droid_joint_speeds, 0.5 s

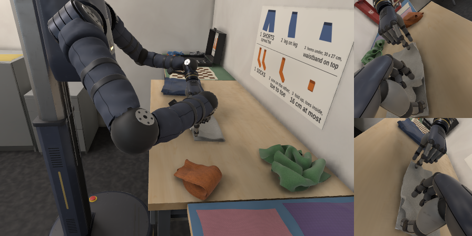R joints 39 52 -63 108 89 -44 -43, 435 -102 181, 4 21 -98, 18 96 21, 30, tips 15 16 124, 15 78 125, 6 44 74, -10 40 66, -21 39 60. L joints 35 40 -51 100 89 -60 -54, 449 79 180, 0 -21 -98, -2 98 -21, 30, tips 15 -16 124, 15 -78 125, 6 -43 74, -10 -40 66, -21 -39 60. Torso joints 760. Base. Camera 233 -889 624, 14 88 -45, 99 -14 4

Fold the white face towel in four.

[-0.11, 0.20, 0.27, -0.06, 0.64, -0.08, -0.57, 0.69, 0.000, 0.000, 0.000, 0.000, 0.000, 0.000, 0.000, 0.000, 0.000, 0.000, 0.000, 0.000, 0.000, 0.000, 0.000, 0.15, -0.02, -0.03, 0.25, -0.55, 0.00, 1.00, 0.66, 0.000, 0.003, 0.001, 0.000, -0.002, 0.000, 0.000, 0.000, 0.000, 0.000, 0.000, 0.000, 0.000, 0.000, 0.000, 0.000, 0.000, 0.000, 0.000]
